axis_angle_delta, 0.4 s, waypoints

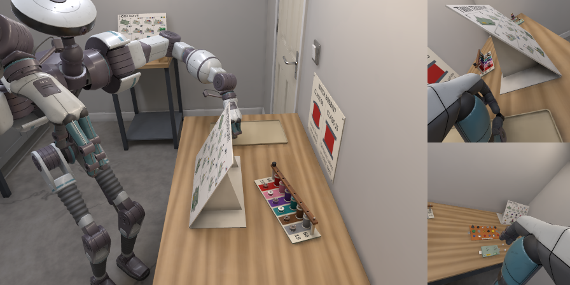R 635 -292 1270, 0 0 -100, 100 0 0, 119, tips 21 -14 152, 30 130 154, 6 130 155. L 429 503 844, 6 -3 -100, -87 49 -6, 0, tips 24 -43 133, 27 -72 136, 9 -54 85. Base. Camera 1231 -547 1643, -56 64 -53, 77 64 -4

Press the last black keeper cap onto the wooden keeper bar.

right position: 0.2 0.1 -0.1; rotation: -0.83 0.55 -0.08 0.3; index: 0.0 0.0 0.0; middle: 0.0 0.0 0.0
left position: 9.2 2.8 1.8; rotation: 0.08 0.34 0.94 0.5; thumb: 0.0 -0.2 0.0; index: 0.0 0.2 -0.1; middle: 0.0 0.0 0.0
base: 0.0 0.0 0.0
